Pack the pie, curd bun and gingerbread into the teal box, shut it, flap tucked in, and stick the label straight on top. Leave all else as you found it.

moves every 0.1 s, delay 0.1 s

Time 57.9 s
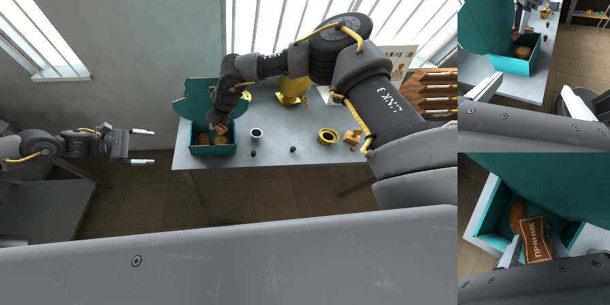C558 R488630368478594525574500567046e557539336 L428624335584548525518518403110e347557265

hold
hold
hold
R501508501
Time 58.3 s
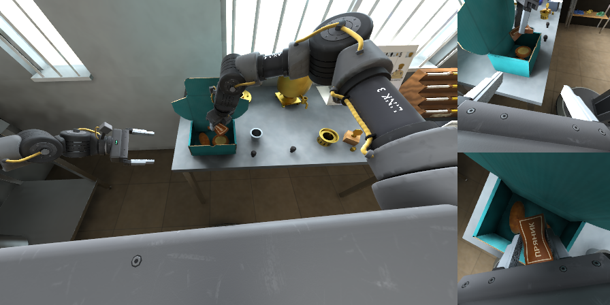C558 R488630368478594525574500567046e558539336 L428624335584548525518518403110e347557265

R501519502
R501532503500500501500
R500540504
R500542503
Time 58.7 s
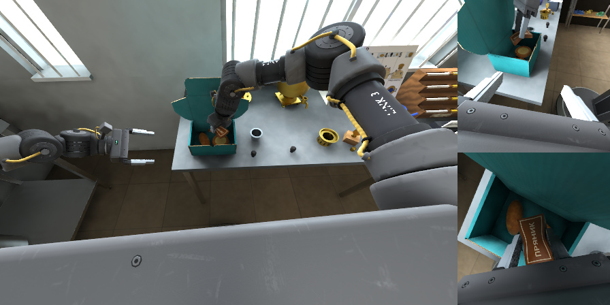C558 R489639369477594525574500567046e557547337 L428624335584548525518518403110e347557265

R500537501
R499527499
R500519499500500500515
R500510500
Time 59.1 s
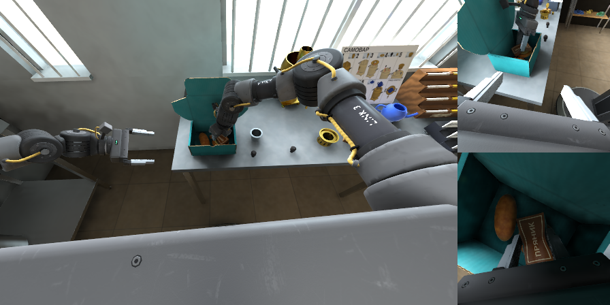C558 R488653370477594525574500567046e555556336 L428624335584548525518518403110e347557265

hold
hold
hold
hold
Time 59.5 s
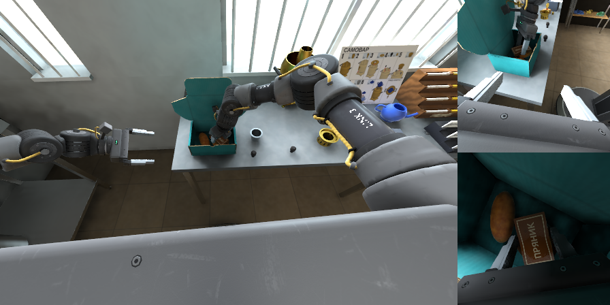C558 R488655370477594525574500567061e555557336 L428624335584548525518518403110e347557265

R500490500 L500494506499500503495
R500480500e503481501 L500487513498501506485
R500465500 L501478523496501511500
R502456499500499500500 L502474530495501515489
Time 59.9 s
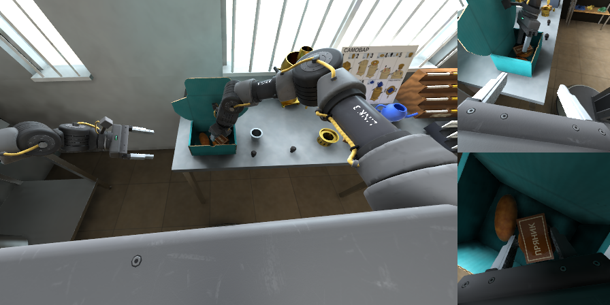C558 R489648370477594525574500567061e556551337 L428620339581554522516517403095e348554269

R507449497500496500500 L504471536494501517500
R514450495500492500496 L505473538493501518489
R523455492499487499500 L508474539493501519500
R529461490499483499493 L510477539494502519488
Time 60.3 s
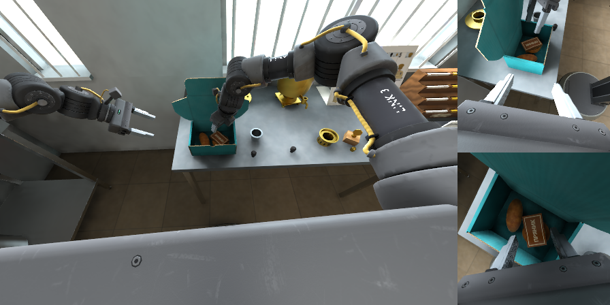C558 R493628368475594523567500574057e565537337 L429609354566574516511512401073e358541286

R531463490499481499500 L513480539494502519500
R530463493499480500495 L515484539494501519489
R529462499499480499500 L517488540494501519500
R530463506499481499496 L518493540495501519490
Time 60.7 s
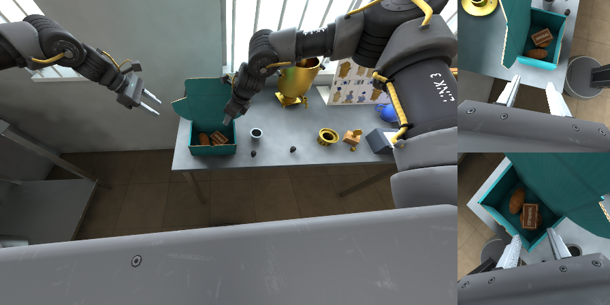C558 R505613365470594515546500589049e579525333 L435602369545589508507506400050e379528306

R533464515499481497500e518471488 L519497539495502518500
R534468523498482496496 L519500535495501517496
R531474530498482494500 L517501528497501513500
R525484533498482494496 L512501519498501509500
